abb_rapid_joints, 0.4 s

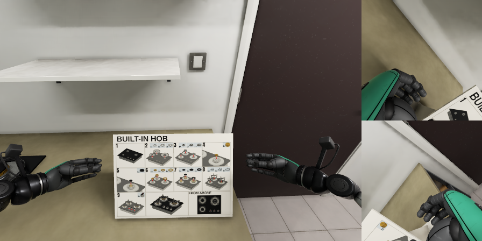R joints -11 60 0 111 92 -27 67, 488 -250 200, 32 93 -17, 81 -36 -46, 40, tips 15 19 124, 21 74 125, 4 75 125, -13 75 121, -28 76 110. L joints -7 79 -15 109 128 -12 44, 487 271 190, 33 -93 -19, -81 -38 46, 40, tips 15 -19 125, 21 -74 125, 4 -74 126, -13 -75 121, -27 -77 109. Torso joints 345. Base. Camera 107 -2 604, 85 -2 -53, -2 -100 0
T_ROB_R: MoveAbsJ [-11.1,59.9,-0.5,111.2,92.4,-27.2,67.5], vmax, fine, tool0;
T_ROB_R: g_MoveTo 40.2;
T_ROB_R: Set_thumb [15.4,19.3,124.0];
T_ROB_R: Set_index [21.3,74.2,125.5];
T_ROB_R: Set_middle [3.5,74.7,125.4];
T_ROB_R: Set_ring [-12.8,74.7,121.5];
T_ROB_R: Set_little [-27.5,76.3,109.5];
T_ROB_L: MoveAbsJ [-7.1,78.5,-15.4,109.0,128.0,-12.2,44.0], vmax, fine, tool0;
T_ROB_L: g_MoveTo 40.4;
T_ROB_L: Set_thumb [15.3,-18.6,124.6];
T_ROB_L: Set_index [21.1,-74.0,125.1];
T_ROB_L: Set_middle [4.5,-73.9,125.6];
T_ROB_L: Set_ring [-12.6,-74.9,121.3];
T_ROB_L: Set_little [-27.2,-76.6,109.1];
Set_torso [344.6];
Set_base [0.0,0.0,0.0];

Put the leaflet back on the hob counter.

T_ROB_R: MoveAbsJ [-21.4,62.5,11.3,115.4,97.2,-28.5,66.4], vmax, fine, tool0;
T_ROB_R: g_MoveTo 40.6;
T_ROB_R: Set_thumb [15.3,19.4,123.9];
T_ROB_R: Set_index [22.0,74.6,125.5];
T_ROB_R: Set_middle [3.6,74.4,124.6];
T_ROB_R: Set_ring [-12.8,74.8,121.4];
T_ROB_R: Set_little [-27.4,75.6,109.5];
T_ROB_L: MoveAbsJ [-42.0,80.0,20.9,113.8,132.6,-14.2,41.7], vmax, fine, tool0;
T_ROB_L: g_MoveTo 39.8;
T_ROB_L: Set_thumb [15.1,-18.6,124.2];
T_ROB_L: Set_index [21.1,-73.4,125.1];
T_ROB_L: Set_middle [4.5,-74.1,125.6];
T_ROB_L: Set_ring [-12.6,-75.0,121.3];
T_ROB_L: Set_little [-27.2,-76.7,109.0];
Set_base [0.1,0.0,0.0];
